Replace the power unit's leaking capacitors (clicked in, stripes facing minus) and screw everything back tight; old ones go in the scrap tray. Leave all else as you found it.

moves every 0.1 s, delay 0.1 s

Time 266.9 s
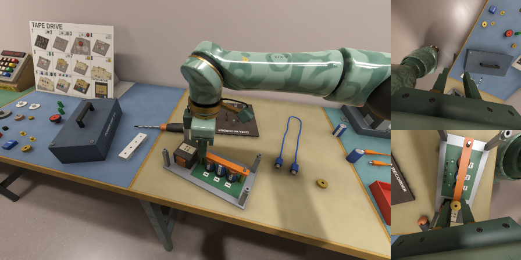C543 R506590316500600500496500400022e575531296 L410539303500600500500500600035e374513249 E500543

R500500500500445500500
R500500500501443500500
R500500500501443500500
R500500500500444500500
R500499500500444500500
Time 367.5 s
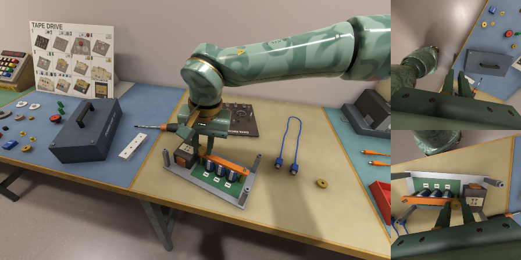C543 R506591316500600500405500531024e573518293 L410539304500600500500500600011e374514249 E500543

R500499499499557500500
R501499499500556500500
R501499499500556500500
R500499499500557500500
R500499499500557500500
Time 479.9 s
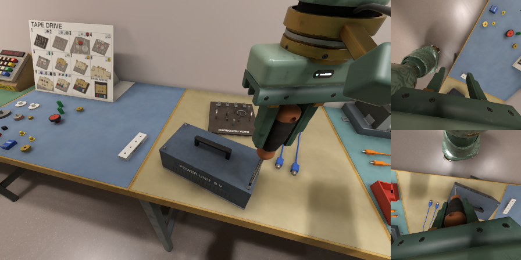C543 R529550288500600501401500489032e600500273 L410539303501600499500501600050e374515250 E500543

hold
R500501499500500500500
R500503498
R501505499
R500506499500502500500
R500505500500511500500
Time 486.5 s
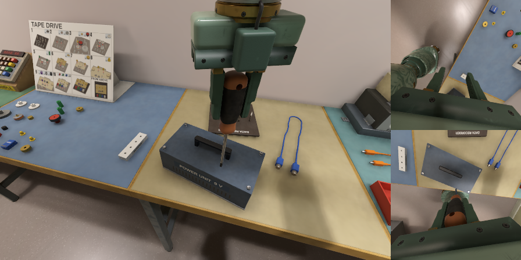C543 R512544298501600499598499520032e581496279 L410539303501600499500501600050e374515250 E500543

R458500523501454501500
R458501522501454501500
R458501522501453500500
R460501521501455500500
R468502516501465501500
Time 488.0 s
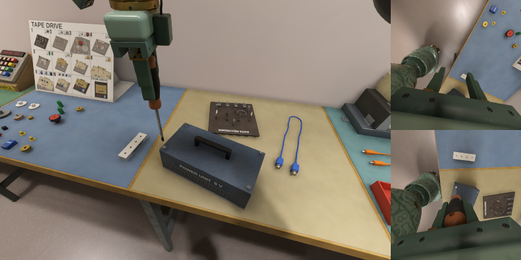C543 R481546315500600500499500600032e545500283 L410539303501600499500501600050e374515250 E500543

R500503498500448500500
R501504499500446500500
R501504499500446500500
R501504499500448500500
R501503499501457500500
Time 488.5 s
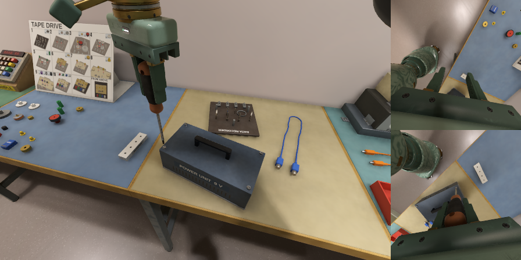C543 R481548315500600500420500560032e546500284 L410539303501600499500501600050e374515250 E500543

R501501499501468500500
R501500499500482500500
hold
hold
hold
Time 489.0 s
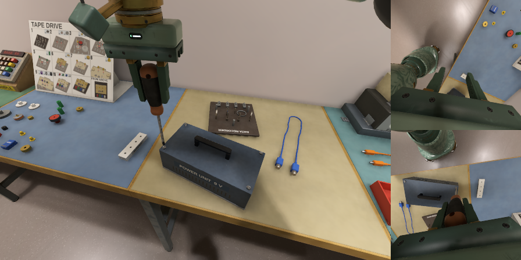C543 R481549315500600500401500515032e547501284 L410539303501600499500501600050e374515250 E500543

R500501499
R500503499
R500506500
R500507500500502500500
R500504500500511500500
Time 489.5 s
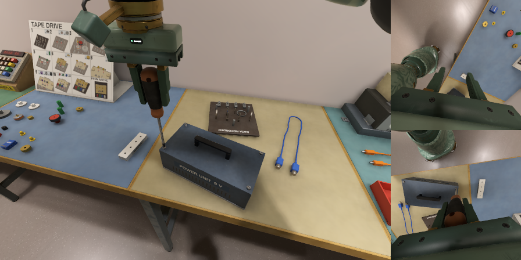C543 R481551315500600500401500516032e547501285 L410539303501600499500501600050e374515250 E500543

R500503499500523500500
R500503500500538500500
R500503500500549500500
R500503500499555500500
R499503500499557500500
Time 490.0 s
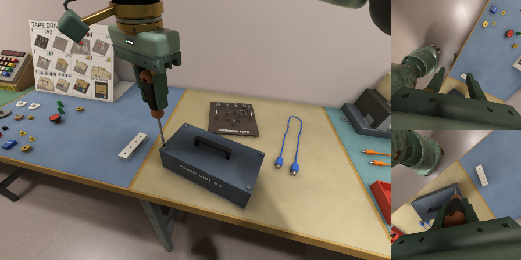C543 R481551315500600500427499568032e547502285 L410539303501600499500501600050e374516250 E500543

R500503501499557500500
R500503501499557500500
R500503500499557500500
R500503500500556499500
R500503500500556499500
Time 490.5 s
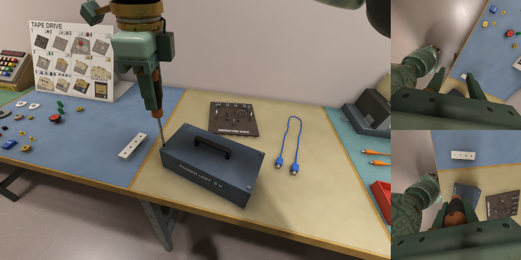C543 R481551315499600500520500598032e547502285 L410539303501600499500501600050e374516250 E500543

R501503500499557500500
R501503500499557500500
R501503500499556500500
R501503500499556500500
R501503500499557500500
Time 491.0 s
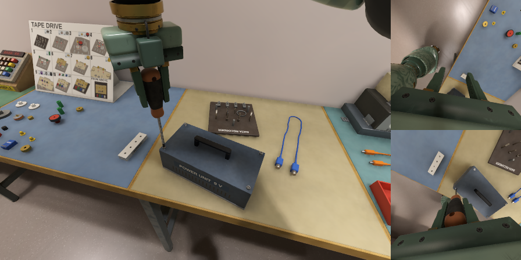C543 R481551316500600501589500545032e547502285 L410539303501600499500501600050e374516250 E500543

R501503499499557500500
R501503499499557500500
R501502499500556500500
R501502499499556500500
R501502499499557500500
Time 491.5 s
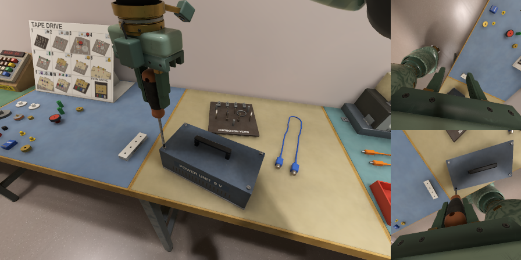C543 R482552316500600501580500440032e547502285 L410539303501600499500501600050e374515250 E500543

R501502499499557500500
R501502498500556500500
R501502498500554500500e502504503
R500502499499546500500
R500501499499534500500
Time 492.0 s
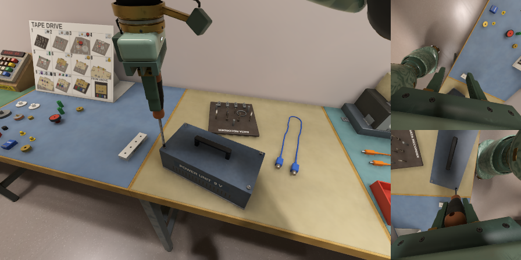C543 R482552315500600501494501400032e548503286 L410539303501600499500501600050e374515250 E500543

R500497499500518500500
R500492499500505500500
R501492500500490500500
R500496500500477500500
R500499500500462500500
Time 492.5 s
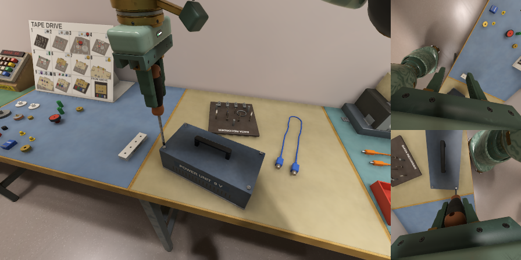C543 R482550315500600500482500402032e547502285 L410539303501600499500501600050e374515250 E500543

R500500500500451500500
R500499500500446500500
R500499500500445500500
R499499500501444500500
R499500500501444500500
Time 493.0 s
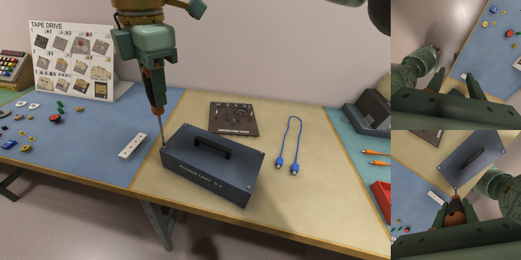C543 R482550315500600500558500418032e547502285 L410539303501600499500501600050e374515250 E500543

R499499500500444500500
R499499500500444500500
R499499499501444500500
R499499499501444500500
R500499499500444500500
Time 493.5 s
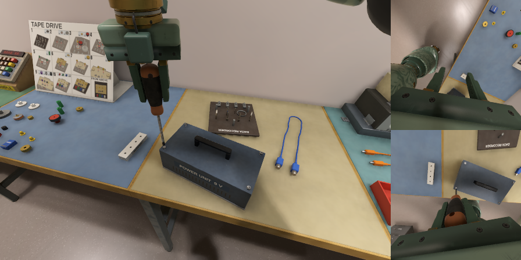C543 R481550316500600501599500516032e546501284 L410539303501600499500501600050e374515250 E500543

R500500499500444500500
R500500498500444500500
R499499498500444500500
R499499498500444500500
R500499499500444500500
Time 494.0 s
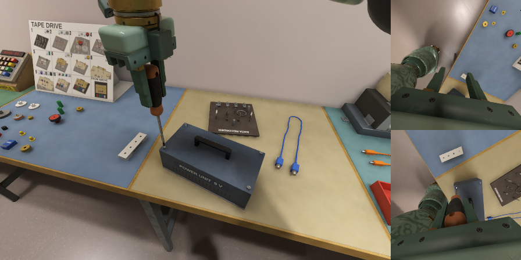C543 R481550315500600500548500588032e546501284 L410539303501600499500501600050e374515250 E500543

R501499499500444500500
R501499498501444500500
R501499498501444500500
R501499498500444500500
R501499499500444500500
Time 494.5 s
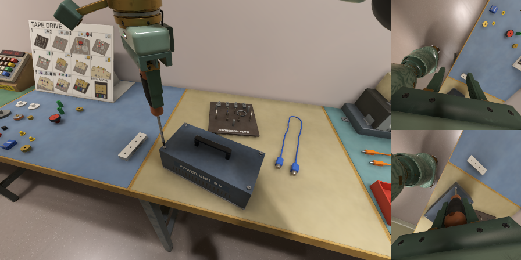C543 R481550315500600500442500582032e547501284 L410539303501600499500501600050e374515250 E500543

R501499499500446500500
R501499499500456500500
R501500499500468499500
R500500499500482500500
R500499499500493500500
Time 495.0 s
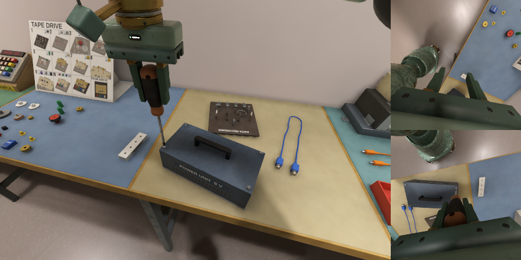C543 R481550315500600500402500521032e547501284 L410539303501600499500501600050e374515250 E500543

hold
hold
R500501500
R500503500
R500505500
R501506499500502500500
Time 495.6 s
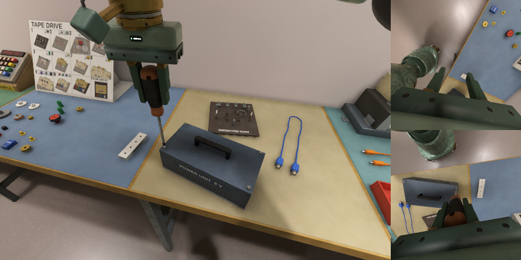C543 R481550315500600500401500515032e547501284 L410539303501600499500501600050e374515250 E500543

R501504499500511500500
R500502499500523500500
R500502500500538499500
R499502500500550499500
R500502500500555500500
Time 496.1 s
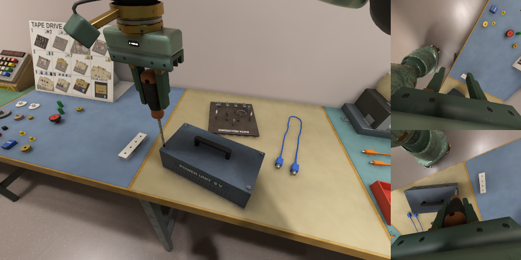C543 R481552315500600500411500545032e547502285 L410539303501600499500501600050e374515250 E500543

R500502500500556500500
R500502501499557500500
R500502501499557500500
R500502500500557500500
R501502500500556500500
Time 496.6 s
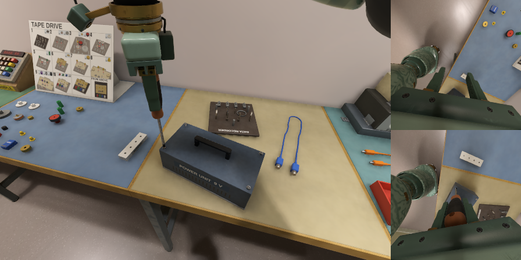C543 R481552315500600500489500599032e547502285 L410539303501600499500501600050e374515250 E500543

R501502500499556500500
R501502501499557499500
R500502500499557499500
R501502500500557499500
R501502499500557500500
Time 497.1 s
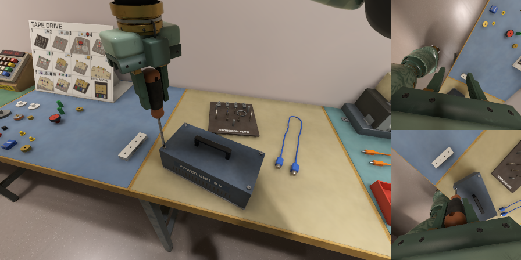C543 R481552316500600500579500562032e547502285 L410539303501600499500501600050e374515250 E500543

R502502500499557500500
R501502500499556500500e501505503
R501502499499556500500
R501502499500557500500
R501502499500557500500
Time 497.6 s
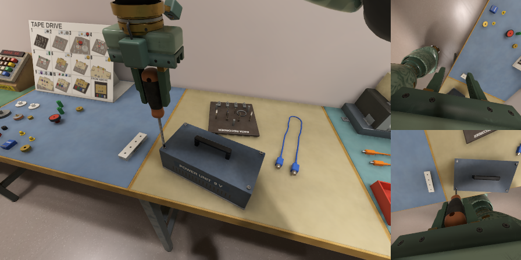C543 R481552316500600500597500476032e547503285 L410539303501600499500501600050e374515250 E500543

R501502499499556500500
R501502499499556500500
R501502499499557500500
R501502498500555500500
R501502499500546500500
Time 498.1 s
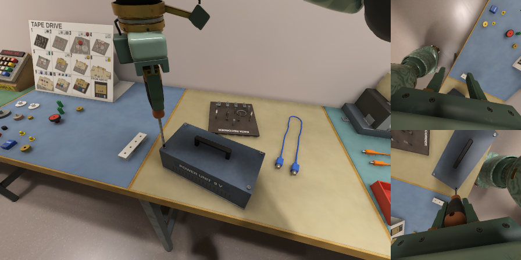C543 R482552315500600500522500402032e548503286 L410538303501600499500501600050e374515250 E500543

R500501499500534500500
R500497500499519500500
R500492499500505500500
R501492499500490500500
R501496499500477500500
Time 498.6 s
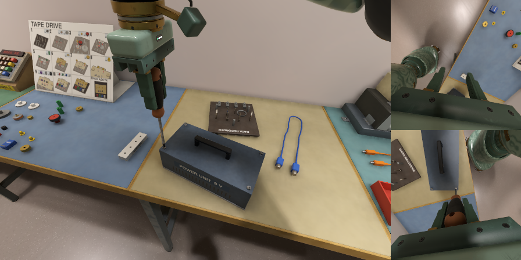C543 R482550315500600500472500404032e548502285 L410539303501600499500501600050e374515250 E500543

R500499500500462500500
R499500501500451500500
R499499501501445500500
R500499500501444500500
R500499500501444500500
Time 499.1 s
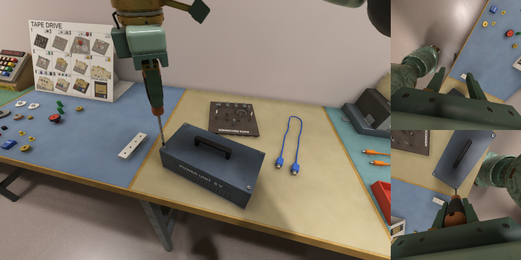C543 R482550315500600500541500409032e547502285 L410538303501600499500501600050e374515250 E500543

R499499500500445500500
R499499500500444500500
R499500499500444500500
R499500499501444500500
R499499499501444500500
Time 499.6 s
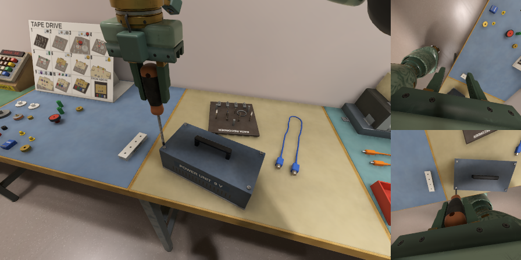C543 R481550316500600500599500486032e547501284 L410538303501600499500501600050e374515250 E500543

R500499499500444500500
R500499499500444500500
R500499498500444500500
R500499498500444500500
R500499498500444500500
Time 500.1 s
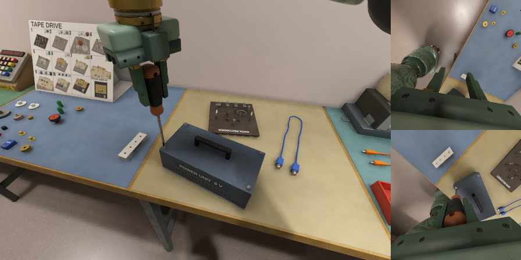C543 R481550315500600500564500577032e546501284 L410538303501600499500501600050e374515250 E500543

R500499499501444500500
R500499499501444500500
R501499498500445500500
R501499498500445500500
R501499499500444500500
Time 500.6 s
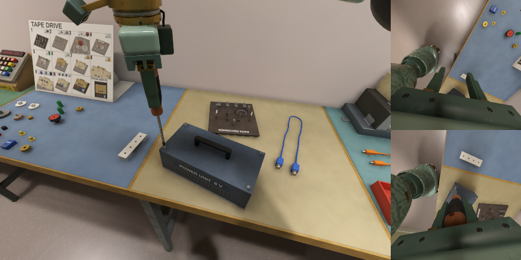C543 R481550315500600500479500598032e546501284 L410538303501600499500501600050e374515250 E500543

R501500499500444500500
R501500499500446500500
R501499499500455500500
R501499499500467500500
R500499499501482500500
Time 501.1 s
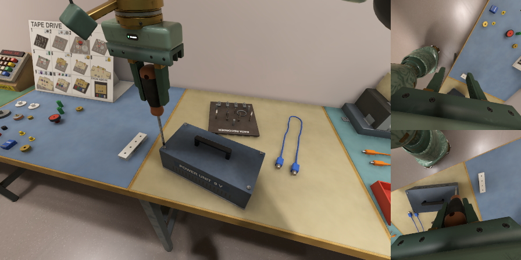C543 R481550315500600500405500531032e547501284 L410538303501600499500501600050e374515250 E500543

hold
R500499499500499500500
hold
hold
R501501499
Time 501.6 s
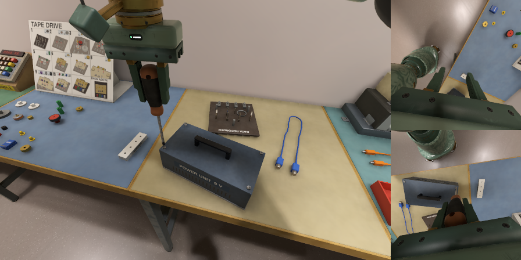C543 R481550314500600500401500515032e547501284 L410538303501600499500501600050e374515250 E500543

R501503499
R500505500
R500506500500502500500
R500504499500511500500
R500502499500523500500
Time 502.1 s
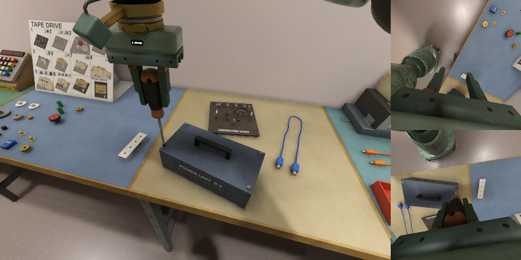C543 R481552315500600500401500516032e548502285 L410538303501600499500501600050e374515250 E500543

R500502500500538500500
R499502500499549500500
R499502500499555500500
R499502500500557500500
R500502500500557500500
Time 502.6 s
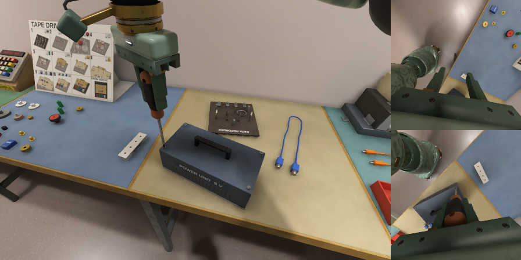C543 R481552315500600500434500575032e547502285 L410539303501600499500501600050e374515250 E500543

R500502501499556500500
R500502501499556500500
R500502500499557500500
R500502500500557500500
R501502500500557500500
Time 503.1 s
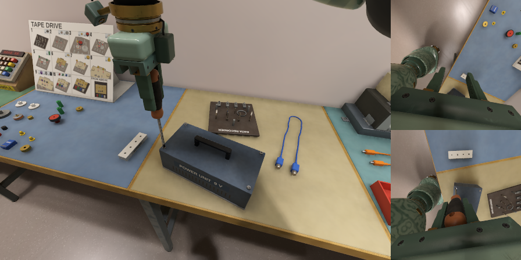C543 R481552315500600500519500598032e547502285 L410539303501600499500501600050e374515250 E500543

R501502500499556500500
R501502500499556500500
R501502500499557500500e501504503
R501502500499557500500
R501502500499556500500
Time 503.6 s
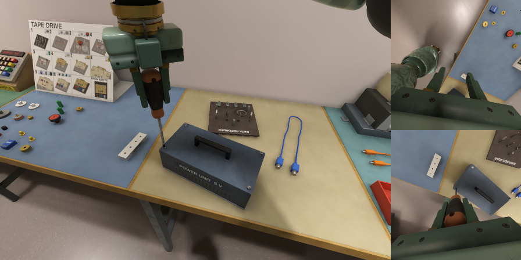C543 R481552316500600501597500526032e547502285 L410539303501600499500501600050e374515250 E500543

R501502499499556500500
R501502499500557500500
R501502499500557500500
R501502499499557500500
R501502499499556500500
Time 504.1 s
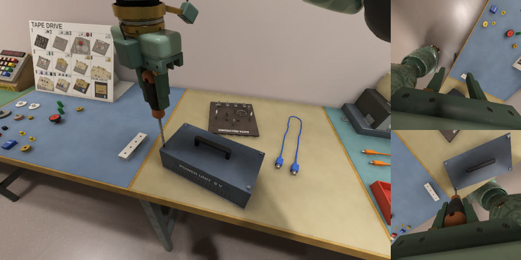C543 R482552316500600501573500432032e548503286 L410539303501600499500501600050e374516250 E500543

R501502499499556500500
R501502499500555500500
R501502499500546500500e503505503
R501501499500534500500
R500497499500519500500
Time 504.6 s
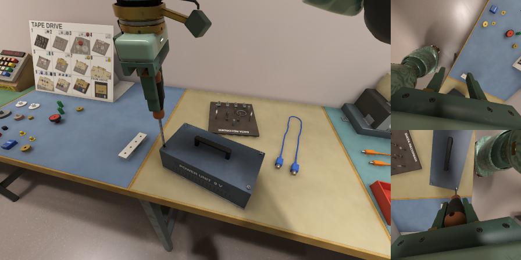C543 R482552315500600500494500400032e548504286 L410539303501600499500501600050e374516250 E500543

R500492499500505500500
R500492500500490500500
R501496500500477500500
R500499500500462500500
R500499500500451500500
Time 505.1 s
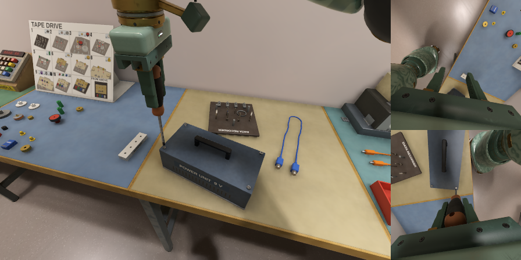C543 R482550315500600500487500401032e548503286 L410539303501600499500501600050e374515250 E500543

R500499500501445500500
R500499500501444500500
R499499501501444500500
R499500500500444499500
R499500500500444499500
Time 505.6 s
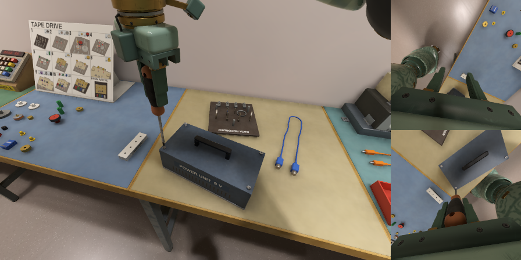C543 R482550316500600500573500432032e547502285 L410539303501600499500501600050e374515250 E500543

R499499499500445500500
R499499499501444501500
R499499499501444500500
R499499499500444500500
R499499499500444500500
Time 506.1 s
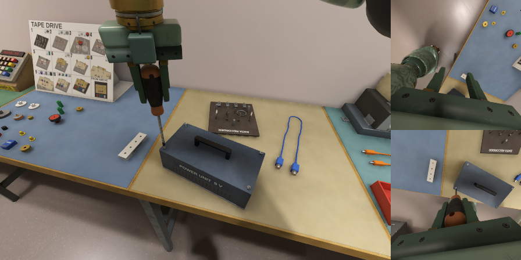C543 R481550316500600501597500526032e546502285 L410539303501600499500501600050e374515250 E500543

R500500499500444500500
R500499498500444500500
R500499498500444500500
R500499498500444500500
R501499498500444500500
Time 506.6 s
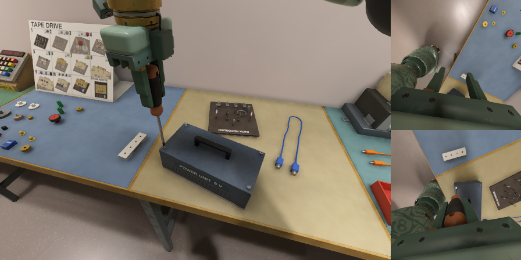C543 R481550315500600500529500596032e546501284 L410539303501600499500501600050e374515250 E500543

R501499498500444500500
R501499499501444500500
R501500499501444500500
R501499499500444500500
R501499498500446500500
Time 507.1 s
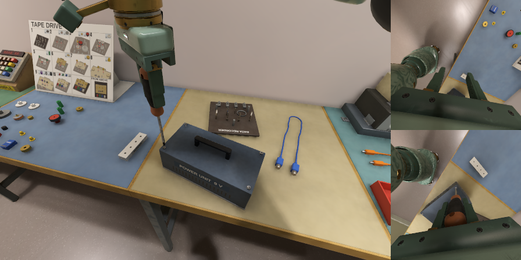C543 R481550315500600501434500575032e547501284 L410539303501600499500501600050e374515250 E500543

R501499499500456500500
R501499499500468500500
R501499500500482500500
hold
R500500499
